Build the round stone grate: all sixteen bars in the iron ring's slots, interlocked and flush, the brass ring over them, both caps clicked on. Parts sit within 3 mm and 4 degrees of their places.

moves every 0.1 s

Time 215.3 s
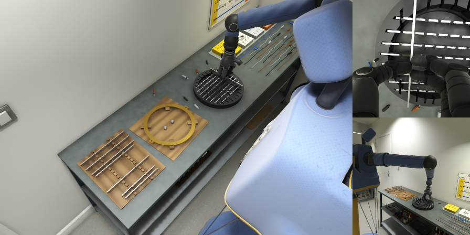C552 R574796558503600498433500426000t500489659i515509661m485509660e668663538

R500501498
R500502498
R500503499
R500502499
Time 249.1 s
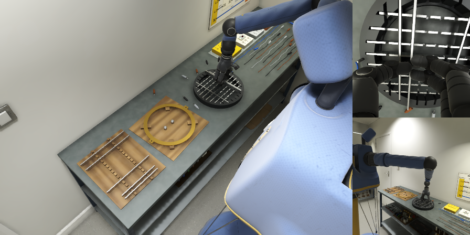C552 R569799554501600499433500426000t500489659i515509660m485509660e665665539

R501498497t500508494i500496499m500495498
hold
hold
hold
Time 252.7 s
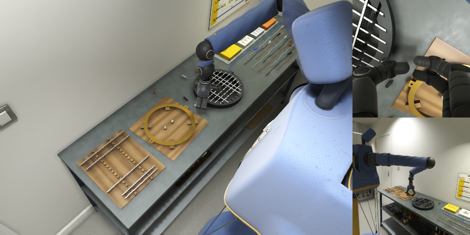C552 R534793499500600503478503403006t500485658i515513660m485514660e622664546

R469498453501487501500e448504497
R469499453501488500500e446505496
R469498453500488500500e445504492
R470499453500487500500e446504490
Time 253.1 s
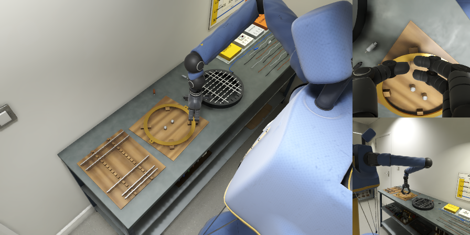C552 R522793482499600504493504400006t500485658i515513660m485514660e597666543

R470498453500487500500e445503487
R470499453500487500500
R469500453501487500500
R469499453501487501500
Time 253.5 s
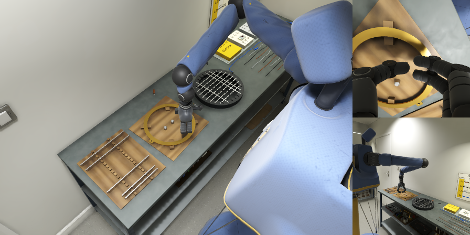C552 R508793460499600505515505401006t500485658i515513660m485514660e572667536

R469498453501488501500e448505477
R470498454500488500500e449502474
R470499454500488500500e448492472
R471500454500488501500
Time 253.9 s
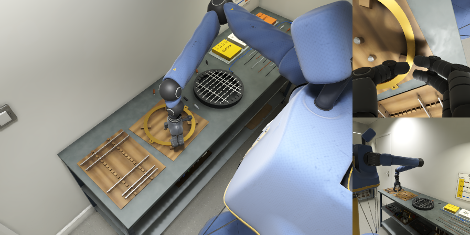C552 R495793441498600505532506405006t500485658i515513660m485514660e549667525

R470498455501488501500
R470499453501487500500
R469499453501487500500e452489461
R469499453500487500500e456487461
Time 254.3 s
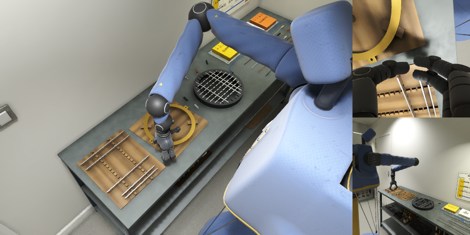C552 R484793424497600506547507412006t500485658i515513660m485514660e528666509

R468498453500487501500e461493462
R470500453500487501500
R470499454501488501500
R470501455501488500500
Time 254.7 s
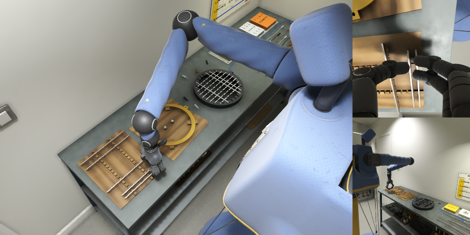C552 R469793403495600506564507423006t500485658i515513660m485514660e512664491

R471505456501488500500
R475508463500490501500
R484511474500493501500e486508477
R492510486500496501500
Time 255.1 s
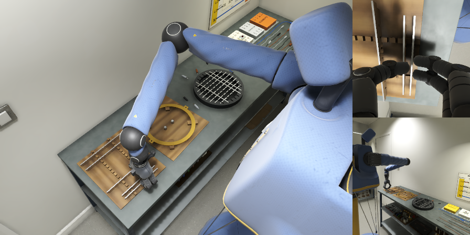C552 R460797389495600506573508432006t500485658i515513660m485514660e502667477

R497505494
hold
hold
hold
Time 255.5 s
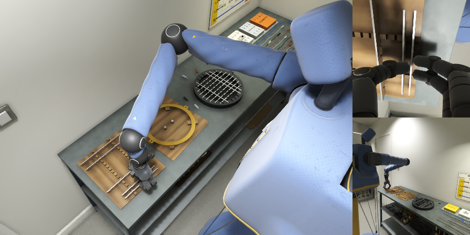C552 R460798389494600506574508433006t500485658i515513660m485514660e501668475

hold
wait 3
R499504499
R497509498
R498511497
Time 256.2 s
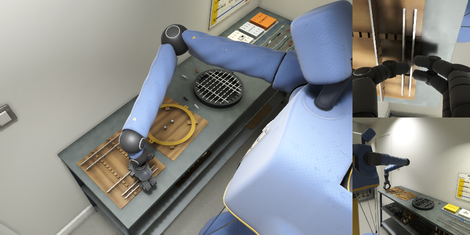C552 R459800389494600506573508433006t500485658i515513660m485514660e501670475

R500510498
R501508499
R501506499
hold
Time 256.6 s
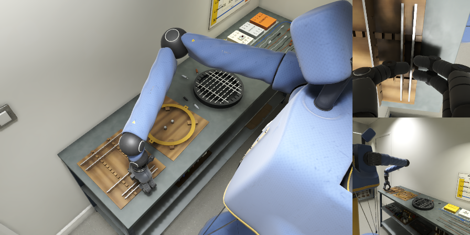C552 R459804388494600506574508433005t500485658i515513660m485514660e501672474

R500500499
hold
hold
Rt500503501i500495500m500496500
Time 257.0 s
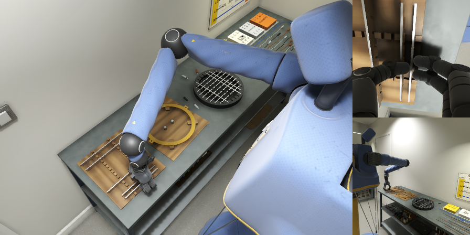C552 R459804388494600506574508433005t500486658i515513660m485514660e501673474

Rt500504501m500495500
Ri500495500m500495500
Rt500504500i500496500m500495500
Rt500501499i500498499m500499499
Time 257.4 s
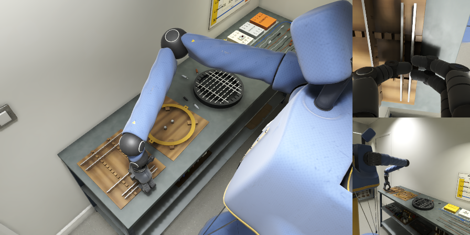C552 R459804388494600506573508433000t500489659i515509661m485509660e501673474

Rt500504497i500496497m500497498
Rt500506495i500494496m500495496
hold
Rt500507495
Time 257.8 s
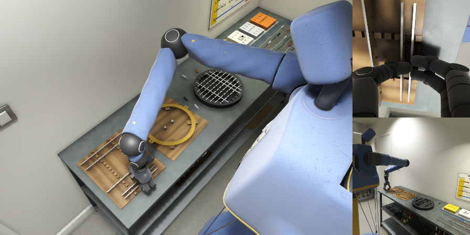C552 R459804388494600506573508433000t500489659i515509660m485509660e501673474

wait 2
R500498499
R500495499
R501488499
R501483499
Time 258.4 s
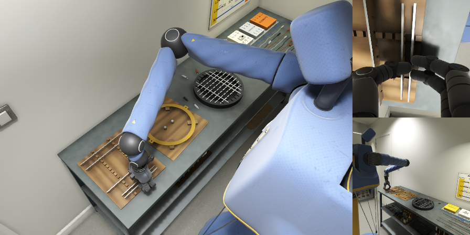C552 R459802388494600506573508433000t500489659i515509660m485509660e501671474

R501479499
R501478501
R507478509500503500500
R515479520500506500500e514484524
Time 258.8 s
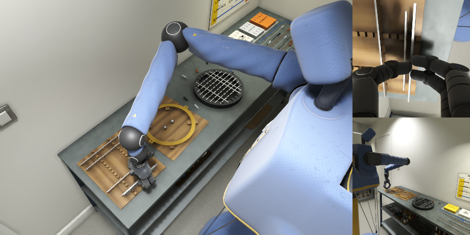C552 R459795389494600506573508432000t500489659i515509660m485509660e502666477

R524484533499509500500
R530489541499511499500e524470534
R533494546499512499500e528473536
R533496546500512499500e532485539
